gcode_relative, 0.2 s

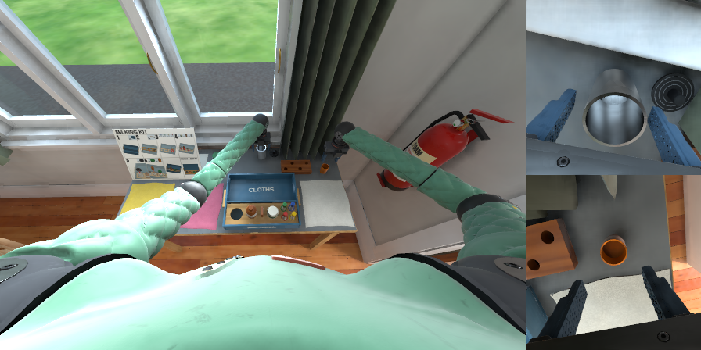R 718 -370 132, 0 1 -100, 2 -100 -1, 63. L 849 8 70, 0 0 -100, 1 -100 0, 82. Base. Head 0 57. Camera 135 -5 901, 53 0 -85, 0 -100 0

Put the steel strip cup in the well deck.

T2 G91 G1 X-0.1 Y-0.7 Z0.5 A0.0 B0.0 C0.0 S73.9
